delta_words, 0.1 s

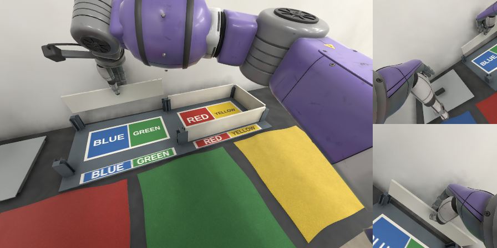R -214 205 397, -7 98 16, -44 -17 88, 1, tips 15 37 124, 20 53 125, 4 54 125, -12 51 122. L -454 107 109, 0 100 0, 34 0 -94, 96, tips 15 12 123, 21 -106 124, 4 -106 125, -12 -107 122. Base. Head -20 41. Camera 335, 0 66 75, 100 0 0

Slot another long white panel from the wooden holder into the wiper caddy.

R left 2 down 8 away 3 tipaway 0 close 1t499519492i499485493m500500500r501496498 L right 0 B500500500
